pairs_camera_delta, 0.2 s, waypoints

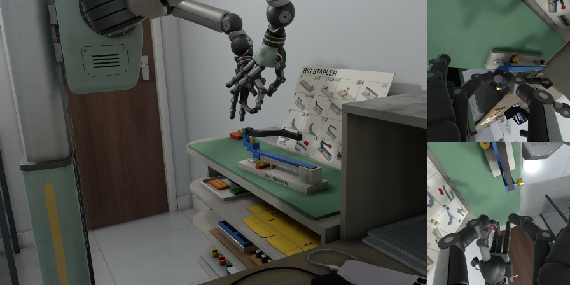R 145 -153 1272, -15 84 53, -95 3 -32, 29, tips 0 -24 145, 23 102 129, 0 23 147, -23 100 131. L 133 -115 1403, 15 94 -30, 68 -32 -66, 12, tips 0 16 145, 23 -77 145, 0 -14 146, -23 -80 144. Base. Camera 1203, -6 -97 -25

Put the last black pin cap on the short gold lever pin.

R: position x=+0 y=-1 z=+0 rotation rx=-0.1 ry=+0.0 rz=+0.1 grip=-1 thumb thumb_x=+0 thumb_y=+0 thumb_z=+0 index index_x=+0 index_y=+0 index_z=+0 middle middle_x=+0 middle_y=+0 middle_z=+0 ring ring_x=+0 ring_y=+3 ring_z=-3 | L: position x=+1 y=-1 z=-32 rotation rx=-0.8 ry=+16.1 rz=-5.8 grip=-12 thumb thumb_x=+0 thumb_y=-10 thumb_z=-4 index index_x=+0 index_y=-1 index_z=+0 middle middle_x=+0 middle_y=+15 middle_z=-6 ring ring_x=+0 ring_y=+0 ring_z=+0 | base forward=+0 left=+0 turn_left=+0.0
